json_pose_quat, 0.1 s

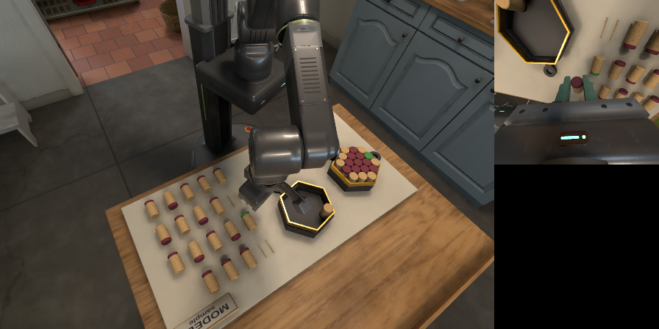R 437 -446 91, -7 13 -99, -5 -99 -12, 22. Base. Camera 565 -695 632, -32 45 -83, 77 63 4
{"arm": {"position": [0.437, -0.446, 0.091], "rotation": [0.063, -0.997, 0.022, 0.038], "gripper": 0.022}, "base": [0.000, 0.000, 0.000]}

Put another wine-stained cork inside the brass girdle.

{"arm": {"position": [0.453, -0.437, 0.101], "rotation": [0.063, -0.997, -0.013, -0.031], "gripper": 0.000}}
